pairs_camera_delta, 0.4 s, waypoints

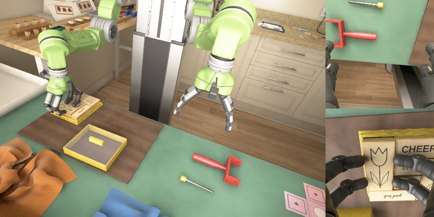R -373 2 790, -13 79 59, 40 -51 77, 35, tips 18 -26 130, 18 25 130, -18 25 130, -18 -25 130. L 114 21 580, -14 79 59, -95 -28 16, 126, tips 18 74 147, 18 -74 147, -18 -74 147, -18 74 147. Base. Camera 553, 14 -79 -59

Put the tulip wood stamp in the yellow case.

R: position x=+0 y=+0 z=+0 grip=+7 thumb thumb_x=+0 thumb_y=-3 thumb_z=+0 index index_x=+0 index_y=+4 index_z=+0 middle middle_x=+0 middle_y=+4 middle_z=+0 ring ring_x=+0 ring_y=-4 ring_z=+0 | L: position x=+0 y=+0 z=+0 | base forward=+0 left=+0 turn_left=+0.0
